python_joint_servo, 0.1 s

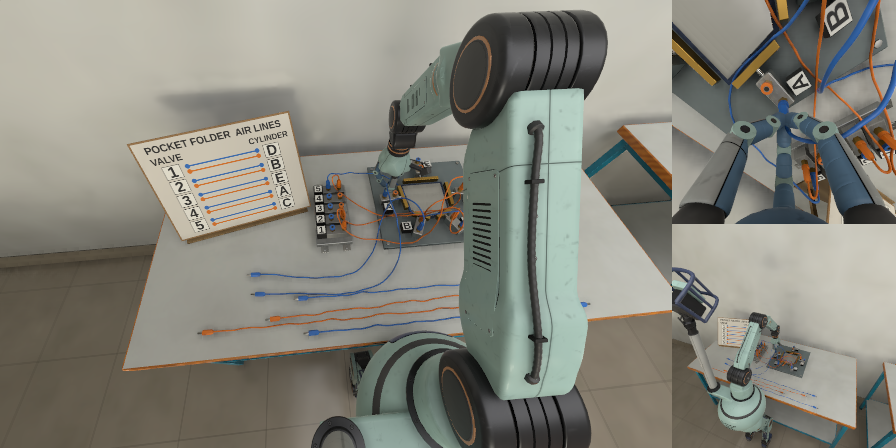R joints 1 41 94 1 40 -116, 536 -4 905, 0 1 -100, -42 91 1, 0, tips 0 -5 148, 5 5 148, -10 6 144. Torso joints 315. Base. Head -5 60. Camera 35 204 1551, 50 -4 -87, -9 -100 0
arm.servo_j([0.011, 0.718, 1.648, 0.013, 0.695, -2.028])
arm.gripper.move(0.000)
arm.move_thumb(0.000, -0.005, 0.148)
arm.move_index(0.005, 0.005, 0.148)
arm.move_middle(-0.010, 0.006, 0.144)
torso.move(0.315)
base.move(0.000, 0.000, 0.000)
head.move(-0.087, 1.046)

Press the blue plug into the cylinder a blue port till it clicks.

arm.servo_j([0.010, 0.719, 1.649, 0.014, 0.695, -2.028])
arm.gripper.move(0.031)
arm.move_thumb(0.000, 0.024, 0.128)
arm.move_index(-0.028, -0.016, 0.117)
arm.move_middle(0.017, -0.010, 0.123)
